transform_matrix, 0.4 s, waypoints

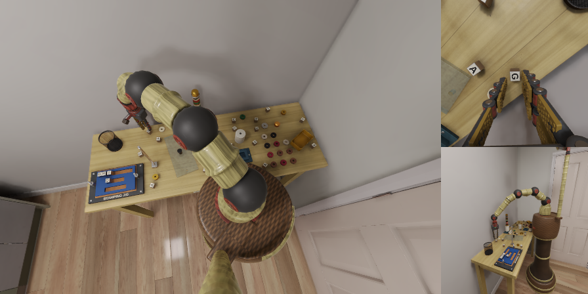R 753 -60 74, 0 0 -100, 98 18 0, 29. Camera 21 142 1067, 26 -34 -90, -79 -62 1
matrix: -0.185 0.983 -0.002 0.753 0.983 0.185 0.002 -0.060 0.002 -0.001 -1.000 0.074; gripper: 0.029

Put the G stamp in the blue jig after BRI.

matrix: -0.186 0.983 -0.002 0.754 0.983 0.186 0.001 -0.059 0.002 -0.002 -1.000 0.042
